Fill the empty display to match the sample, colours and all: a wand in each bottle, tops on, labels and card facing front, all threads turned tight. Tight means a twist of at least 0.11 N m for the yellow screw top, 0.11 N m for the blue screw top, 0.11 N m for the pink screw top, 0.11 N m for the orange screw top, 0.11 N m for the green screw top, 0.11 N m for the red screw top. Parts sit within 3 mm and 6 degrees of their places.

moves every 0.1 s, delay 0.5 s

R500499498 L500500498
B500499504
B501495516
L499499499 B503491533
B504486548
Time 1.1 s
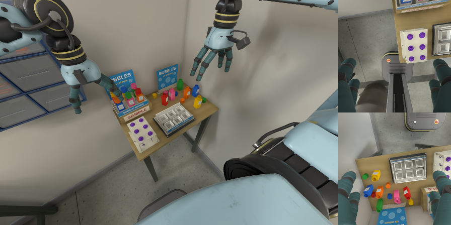C549 R540552346500600500411500455112t519434631i519566631m481566631r481434631e593505291 L443564319500600500589500546112t519566631i519434631m481434631r481566631e406522253

B505483560
L500500499 B506480569
B507479574
B507479574
B506481570
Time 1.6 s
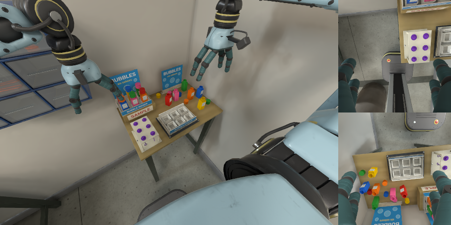C549 R537552349500600500413500451112t519434631i519566631m481566631r481434631e591505296 L441564318500600500587500549112t519566631i519434631m481434631r481566631e406522251

B505483562
R499499498 B504486550
B503490536
B502495519
hold
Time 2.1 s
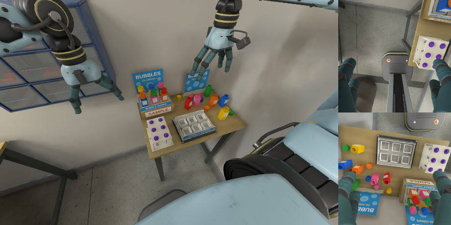C549 R528553348500600500413500450112t519434631i519566631m481566631r481434631e583506296 L432564315500600500586500550112t519566631i519434631m481434631r481566631e399522248

hold
R500500498500499500500t500501500i500499500m500499500r500501500 L499499497 B500500500
R504503500500494500500t500512500i500488500m500488500r500512500 L496500492
R510507503500486500500 L491500486
R518514505501474500500t500511499i500489499m500489499r500511499 L483500477
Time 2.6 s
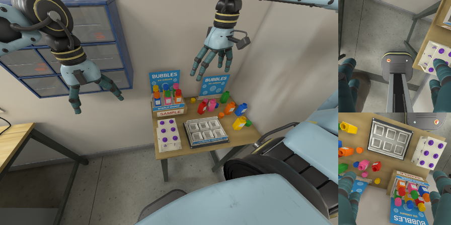C550 R539554342500600500411500454112t519434631i519566631m481566631r481434631e592507287 L442566314500600500589500546112t519566631i519434631m481434631r481566631e405524248

R525520507501463500500t500511499i500490499m500490499r500510499 L477499468
R533526509502452500500t500512500i500489500m500489500r500511500 L473499463
R539530512502445499500t500513500i500488500m500488500r500512500 L472499461
R542534514502440499500t500513500i500488500m500488500r500512500 L472500461
R543535514502438498500t500512500i500488500m500488500r500512500 L474500463
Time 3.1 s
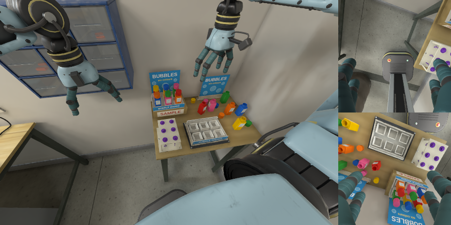C550 R542557343500600500418500443092t519446631i519554631m481554631r481446631e594510288 L440566311500600500589500546112t519566631i519434631m481434631r481566631e402524245

R543535514502437498500t500505500i500488500m500488500r500512500e521553502 L477500468
R543535514502437498500t500505500i500495500m500495500r500505500e516534494 L482499474
R543535514502437498500i500495500m500495500r500505500e511517490 L489499484
R544535514502437497500t500504499i500495499m500495499r500505499e508503487
R545535513503437497500t500509498i500485497m500485497r500515497 L498500496
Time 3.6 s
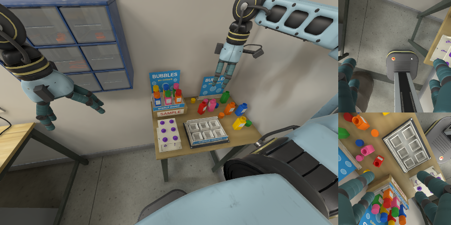C550 R557569349498600502479501402056t519466631i519538631m481538631r481462631e606528290 L429566297500600501589500546112t519566631i519434631m481434631r481566631e391526232

R545535514503437497500t500503500i500495499m500495499r500505499
R545535514503437497500t500498501i500502501m500502501r500498501
R545534514503437497500
R545534514503437496500
R545533514503437496500
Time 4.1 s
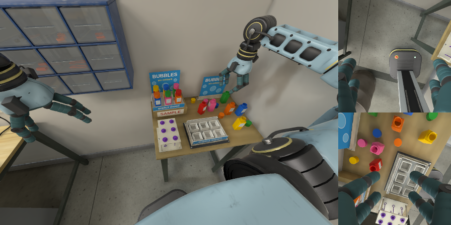C550 R575583356498600503564503423037t519473630i519527630m481527630r481473630e611537286 L425566290500600500589500546112t519566631i519434631m481434631r481566631e387527225

R545534514503437496500
R544533514503438496500i500501500r500499500
R540531512503443496500
R536527511503450496500
R528521508502461497500
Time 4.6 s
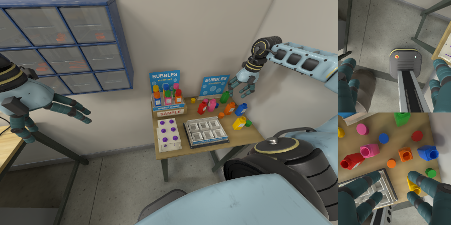C550 R593598362498600504600502502040t519471631i519528631m481528631r481472631e612539285 L425566290500600500589500546112t519566631i519434631m481434631r481566631e387527225

R520514505502473498500
R511507502501484498500
hold
R501500499
hold
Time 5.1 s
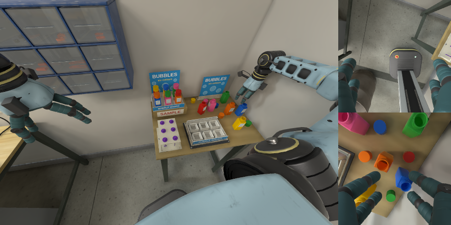C550 R608611367498600506570497571041t519471631i519529631m481528631r481471631e611544288 L424566290500600500589500546112t519566631i519434631m481434631r481566631e387527225

R500499499
hold
hold
hold
R499498498 L499499498
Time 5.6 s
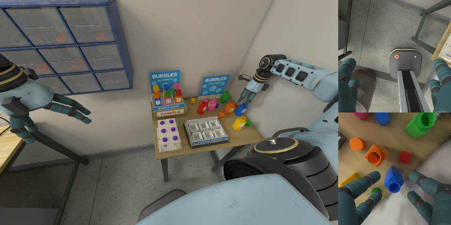C550 R611613368499600506559495580041t519471631i519529631m481528631r481471631e611546289 L424566290500600500589500546112t519566631i519434631m481434631r481566631e387527225

R499498497 L499499497
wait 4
R500505499498500500500t500502499i500496499m500496499r500504499
R500511500496500500500t500506499i500491498m500490498r500509498
R500518500495500499500t500502500i500497500m500497500r500503500
R500521500495500499500t500499501i500501501m500502501r500499501
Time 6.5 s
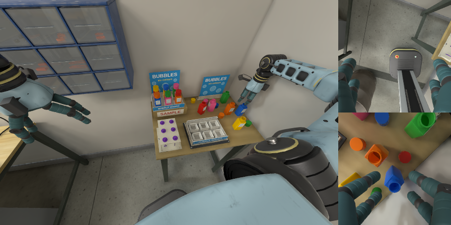C550 R611613368499600507560495580041t519471631i519529631m481528631r481471631e611545288 L424566290500600500589500546112t519566631i519434631m481434631r481566631e387527225

R500520499
R500517499m500503500
hold
R499505498
hold
Rt500505500i500494500m500495500r500506500
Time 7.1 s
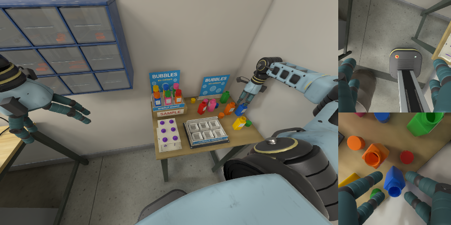C550 R611619368499600501559500580035t519474631i519525631m481525631r481475631e609552292 L424566290500600500589500546112t519566631i519434631m481434631r481566631e387527225

R500499499
Rt500506500i500494500r500506500
Rt500506500i500494500m500495500r500506500
Rt500506500i500494500m500495500r500506500
Rt500506500i500494500m500499500r500502499
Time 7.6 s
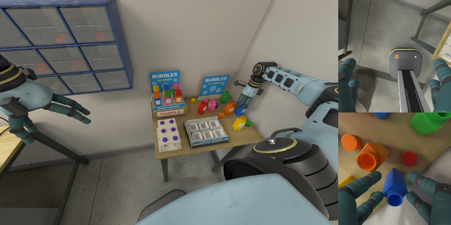C550 R611622368500600500559500580037t519473631i519526631m481527631r481474631e609553293 L424566290500600500589500546112t519566631i519434631m481434631r481566631e387527225

Rt500506500i500494500m500500499
Rt500506500i500494500
Rt500506500i500494500
Rt500506500i500494500m500500501r500501500
Rt500506500i500494500m500501501
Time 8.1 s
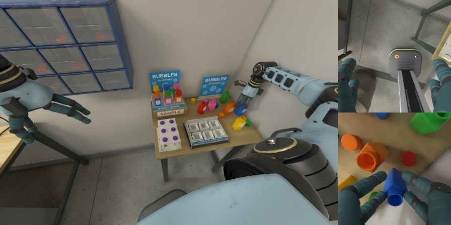C550 R611622368500600500559500580018t519483631i519517631m481523632r481479632e609553293 L424566290500600500589500546112t519566631i519434631m481434631r481566631e387527225

Rt500502499i500497499m500498500r500503499
Rt500506497i500491496m500490498r500511497
Rt500510495i500484492m500482495r500518494
Rm500484495
Rt500503499i500495498m500495499r500505499
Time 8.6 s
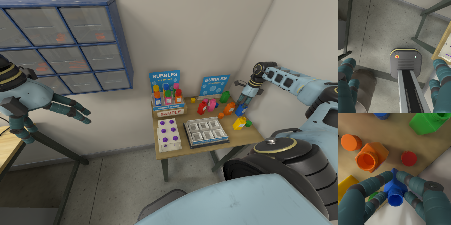C550 R611622368500600500559500580000t519492631i519508632m481523631r481479631e609553293 L424566290500600500589500546112t519566631i519434631m481434631r481566631e387527225

Rt500502499i500496498
Rt500501499i500497498
Ri500496498
hold
hold
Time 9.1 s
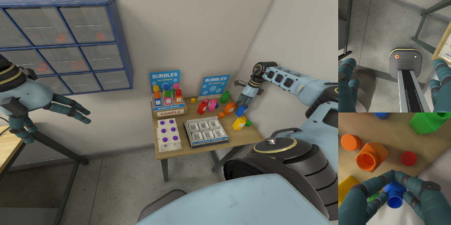C550 R611622368500600500559500580000t519494630i519506631m481521631r481483631e609553293 L424566290500600500589500546112t519566631i519434631m481434631r481566631e387527225

hold
hold
hold
hold
hold
hold
hold
hold
hold
hold
hold
Ri500497498
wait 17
R499498499
R499492499
R499482498i500496499
R496467495
R492454491
R481448483 L499500498
R470450474
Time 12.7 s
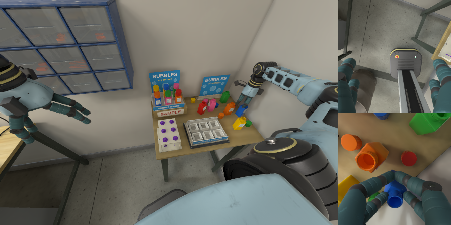C550 R611622369500600500559500580000t519493630i519507630m481521631r481483631e609553293 L424566290500600500589500546112t519566631i519434631m481434631r481566631e387527225

R459462464
R452476456499501500500e506467471
R447489452
R444496451
R442500453499501502500
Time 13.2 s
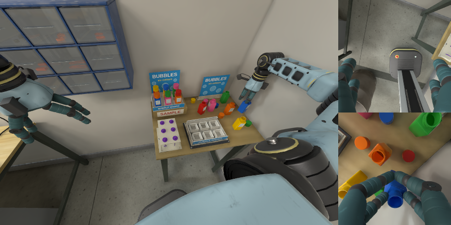C550 R608607366500600501559499580000t519493630i519506631m481522631r481483631e611543287 L424566290500600500589500546112t519566631i519434631m481434631r481566631e387527225

R440501455499502502500
R438501458
R437501460499503501500
R435501463499503501500
R434501466499503501500
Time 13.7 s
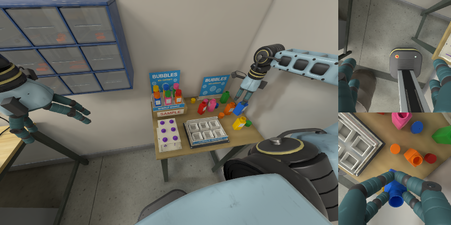C550 R588600349501600501560498580000t519493630i519506631m481520631r481484631e613531276 L424566290500600500589500546112t519566631i519434631m481434631r481566631e387527225

R432502470499504501500
R433504473499504501500
R440514478500504501500
R452524483500504502500
R469528489
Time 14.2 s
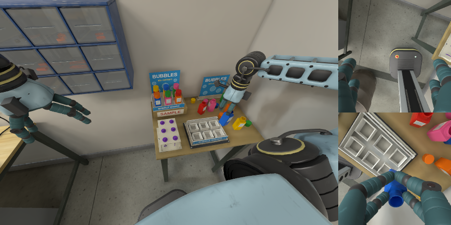C550 R563600333501600501563499578000t519493630i519506631m481520631r481484631e613531278 L424566290500600500589500546112t519566631i519434631m481434631r481566631e387527225

R483525493
R493516496i500497498
hold
hold
R500500499
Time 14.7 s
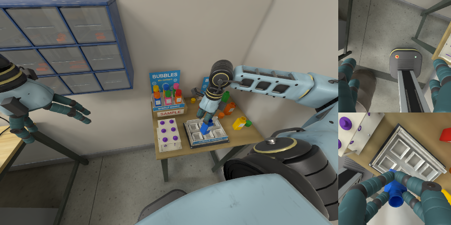C550 R539605324500600500567500574000t519493630i519506631m481520631r481484631e608555294 L424566290500600500589500546112t519566631i519434631m481434631r481566631e387527225

hold
hold
hold
hold
R501500499
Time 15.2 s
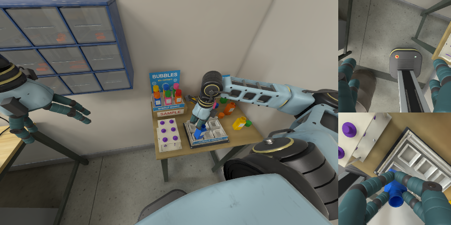C550 R536611323499600500567500574000t519493630i519507630m481520631r481484631e607558295 L424566290500600500589500546112t519566631i519434631m481434631r481566631e387527225

hold
hold
hold
hold
hold
hold
hold
Ri500496499
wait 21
Ri500497498
hold
hold
hold
hold
hold
hold
hold
hold
hold
hold
R500500499501503500500
R500501499502506500500
R500502499502508500500i500496499
R500503500502509500500
R500504500502509500500
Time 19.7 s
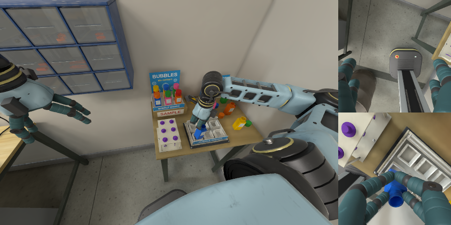C550 R536611323499600500567500574000t519493630i519507630m481520631r481484631e608558295 L424566290500600500589500546112t519566631i519434631m481434631r481566631e387527225

R500505500503508501500
R500506499502506501500
R500506499
R500506499
R500507499
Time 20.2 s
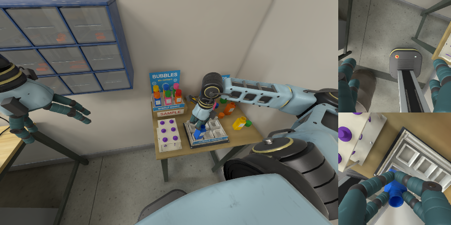C550 R536612323500600502574499567000t519493630i519507631m481520631r481484631e608557295 L424566290500600500589500546112t519566631i519434631m481434631r481566631e387527225

R500508499
R500507499
R500506498
R500506498
R500507498
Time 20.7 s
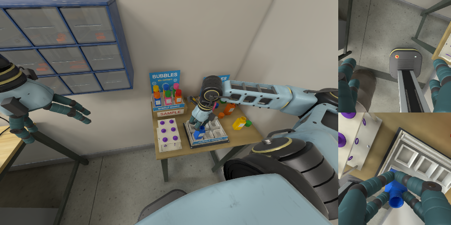C550 R536615323499600504578498563000t519493630i519506631m481520631r481484630e608557295 L424566290500600500589500546112t519566631i519434631m481434631r481566631e387527225

R500507499
R500507499
R500506499
R500505498
R500499499
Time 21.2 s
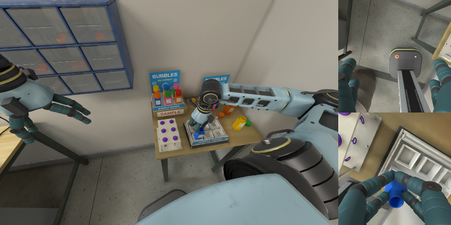C550 R536618323499600504578498563000t519493630i519506631m481520631r481484631e608558295 L424566290500600500589500546112t519566631i519434631m481434631r481566631e387527225

R501499498
R501499499
hold
hold
hold
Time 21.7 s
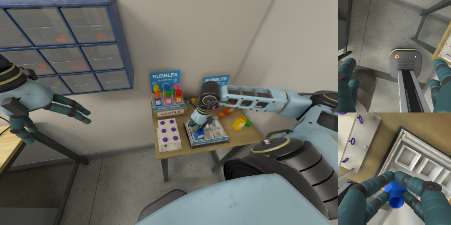C549 R535619330499600504578498562000t519493630i519506631m481520630r481484631e607558301 L423565297500600500589500545112t519566631i519434631m481434631r481566631e386527232

hold
hold
hold
hold
hold
Ri500497498
hold
hold
hold
hold
hold
hold
hold
hold
hold
hold
hold
hold
hold
Ri500496499
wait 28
Rt500501499i500497498r500503499
R500500498t500496500i500503499m500499499r500500499
Rt500487501i500513501m500503500r500495500
Rt500482501i500519501m500505501r500492501
Rt500485501m500506501r500492501
Rt500492500m500505501
hold
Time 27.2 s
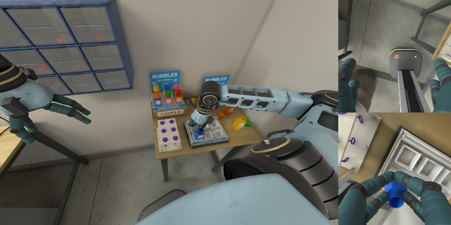C550 R536619323499600504578498563000t519492630i519507630m481519630r481484630e608558295 L424566290500600500589500546112t519566631i519434631m481434631r481566631e387527225

Rm500501500
R500498499
R500492499t500501500i500499500m500499500
R501484500t500497500i500503500m500503500r500496500
R503474507500496499500
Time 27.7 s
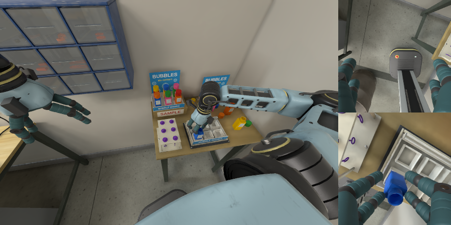C550 R536619323499600504578498563035t519474631i519525631m481526631r481475631e608558295 L424566290500600500589500546112t519566631i519434631m481434631r481566631e387527225

R508469517500492499500
R514477533499484499500m500502500
R520490548499478499500i500501500
R524501557499473499500
R525506561499471499500
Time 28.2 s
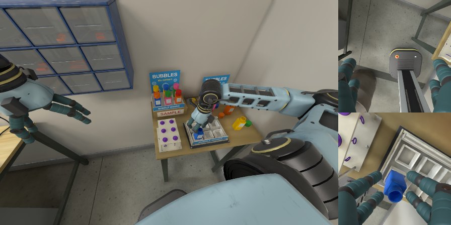C550 R536615324499600504577498563039t519472631i519527631m481527631r481473631e608557294 L424566290500600500589500546112t519566631i519434631m481434631r481566631e387527225

R526507562500470499500
R525507560500470498500
R523506555500473498500
R520505548500476498500
R515504537500482499500
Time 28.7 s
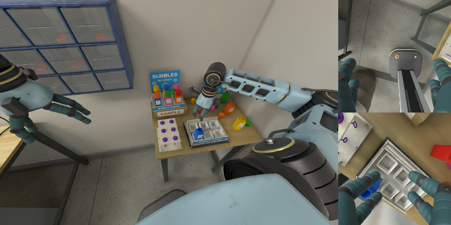C550 R544611342499600502555499583041t519471631i519529631m481529631r481471631e606561297 L424566290500600500589500546112t519566631i519434631m481434631r481566631e387527225

R511503526501487499500
R506502514501492499500
hold
hold
hold
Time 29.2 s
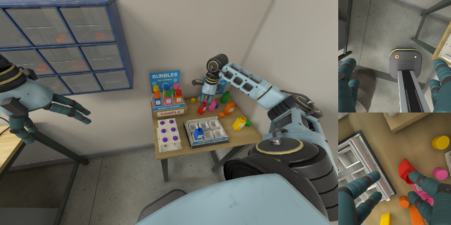C550 R553613364499600499522501598042t519471631i519529631m481529631r481471631e598570304 L424566290500600500589500546112t519566631i519434631m481434631r481566631e387527225

hold
R499508500501501500500t500505500i500495500m500495500r500505500
R499517501501502500500
R499525501t500502500i500498500m500497500r500503500
R500527501501502500500t500506499i500491498m500491498r500509498
R500526500t500503499i500496499m500496499r500504499
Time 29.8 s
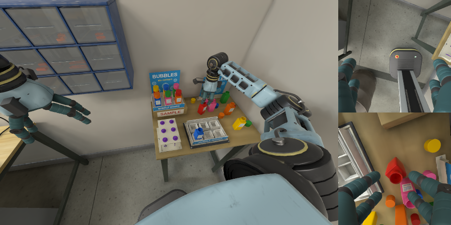C550 R554614368500600500515500599042t519471631i519529631m481529631r481471631e596571305 L424566290500600500589500546112t519566631i519434631m481434631r481566631e387527225

R500523499t500507499i500490498m500490498r500509498
R499515498t500498501i500503501m500503501r500497501
R499507498t500497501i500504501
hold
Rt500505500i500496500m500496500r500504500
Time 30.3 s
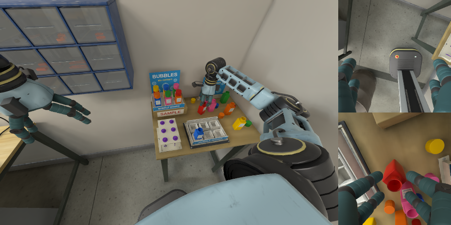C550 R554622369500600500517500599028t519477631i519522630m481522631r481478631e595574304 L424566290500600500589500546112t519566631i519434631m481434631r481566631e387527225

R500499499t500505500i500496500m500495500r500505500
Rt500505500i500496500m500495500r500505500
Rt500505500i500496500m500495500r500505500
Rt500505500i500496500m500495500r500505500
Rt500501500i500496500m500499500r500505500
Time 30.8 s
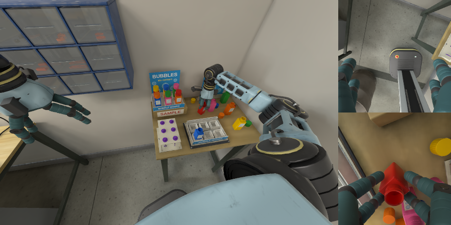C550 R554627369500600501517499599029t519477631i519523631m481523631r481477631e595575304 L424566290500600500589500546112t519566631i519434631m481434631r481566631e387527225

Rt500503498i500496498m500495498r500504498
Rt500508496i500489495m500487495r500511495
Rt500513495i500482493m500480492r500518492
Rt500512495i500482492m500480491r500518492
R500498498
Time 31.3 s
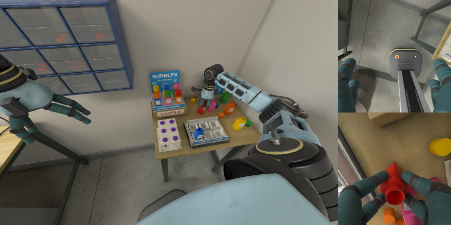C550 R554627369500600501517499599017t519484632i519517631m481517632r481484631e595575304 L424566290500600500589500546112t519566631i519434631m481434631r481566631e387527225

R500491498i500483493m500482492
R499481497500501500500
R496467492500503500500
R492457484500506500500
R484459468500512500500
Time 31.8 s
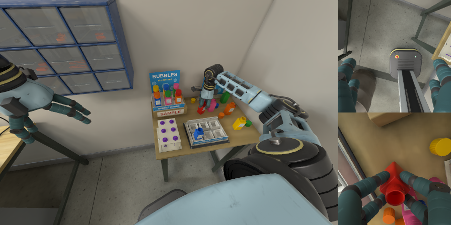C550 R554627369500600501517499599013t519486630i519515630m481515631r481486630e595575304 L424566290500600500589500546112t519566631i519434631m481434631r481566631e387527225

R476468452500517500500
R470481440499522500500
R467492435499523500500
R468500437498523501500
R472506444499520501500
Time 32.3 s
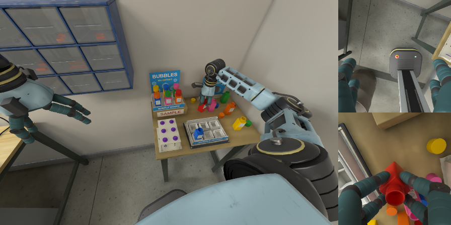C550 R552616366500600501521499598013t519486630i519515630m481514631r481486630e598571303 L424566290500600500589500546112t519566631i519434631m481434631r481566631e387527225

R480513459498515501500
R488516474
R494514487
R498508495499502500500
R500502498500501500500
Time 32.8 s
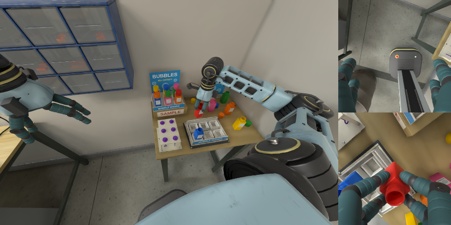C550 R540611344501600502549498587013t519486630i519515630m481514631r481486630e603566299 L424566290500600500589500546112t519566631i519434631m481434631r481566631e387527225

hold
hold
hold
R500501498
R500503498500499500500
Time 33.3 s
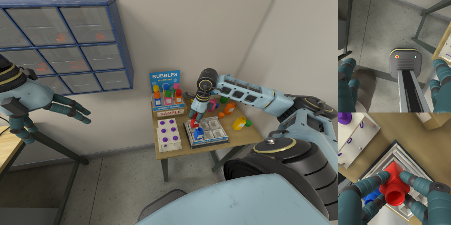C550 R536616335501600500558499582012t519486630i519515630m481514631r481486630e603567299 L424566290500600500589500546112t519566631i519434631m481434631r481566631e387527225

R501505497500498500500
R501506497
R501506497501498500500
R501507498
R500507498
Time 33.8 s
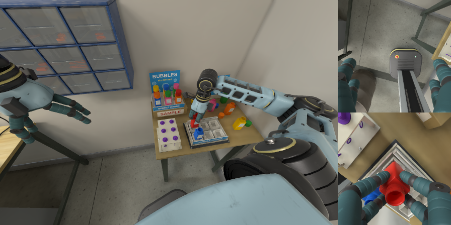C550 R536616335501600501558499582012t519486630i519515630m481514631r481486630e603567299 L424566290500600500589500546112t519566631i519434631m481434631r481566631e387527225

R500507499t499510497i501483493m501482492r501518492
R500507499
R500506499
R500506499
R500506499
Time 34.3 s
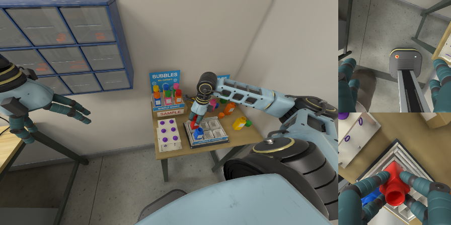C550 R537619334500600501556499583013t519486630i519515630m481514631r481486630e604567298 L424566290500600500589500546112t519566631i519434631m481434631r481566631e387527225

R500507499
R500507499
R500507498
R500507498
R500505498
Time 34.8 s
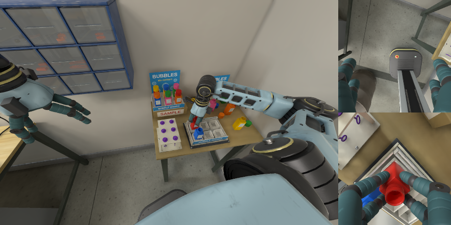C550 R537622335500600501556499583013t519486631i519515630m481514631r481486630e604567298 L424566290500600500589500546112t519566631i519434631m481434631r481566631e387527225

hold
R500502499
hold
R500500499
hold
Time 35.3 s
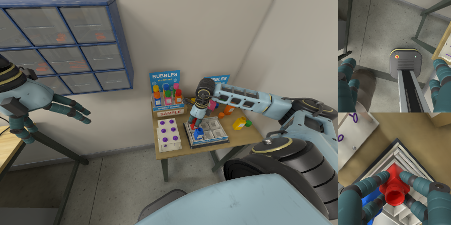C550 R537625334500600501556499583013t519486631i519515630m481514631r481486630e604568298 L424566290500600500589500546112t519566631i519434631m481434631r481566631e387527225

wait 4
Ri501484493m501483492r501517492
Rt500505498i500492497m500491497r500508497
Rt500499500i500501500m500501500r500499500
Rt500497500i500502500m500502500r500498500
Rt500496500i500504500m500504500r500496500
Rt500496500i500504500m500504500r500496500
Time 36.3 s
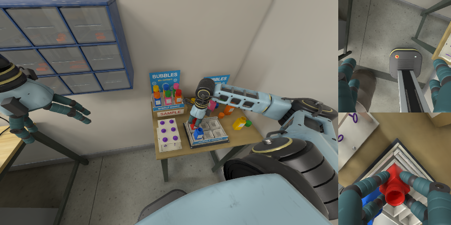C550 R537625335501600501556499583016t519485631i519517630m481516631r481485630e604568298 L424566290500600500589500546112t519566631i519434631m481434631r481566631e387527225

hold
Rt500498500i500501500
Rt500498500m500501500r500498500
R500493499i500501500m500501500
R500484499t500498500m500502500r500498500
R502472499t500492500i500508500m500508500r500492500
R506461499m500508500
R522463500499502500500r500494500
R543474500499503499500
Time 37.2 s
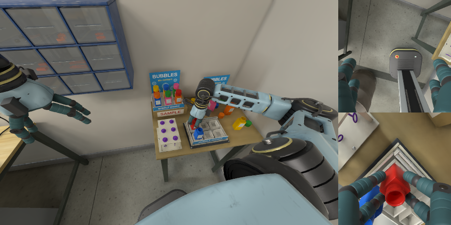C550 R537625334500600501556499583025t519479631i519520630m481521631r481480631e604568298 L424566290500600500589500546112t519566631i519434631m481434631r481566631e387527225

R562488501499505499500
R572496502500506500500e512406455
R576499503500507500500
R577500503500507501500
R577502503500506500500
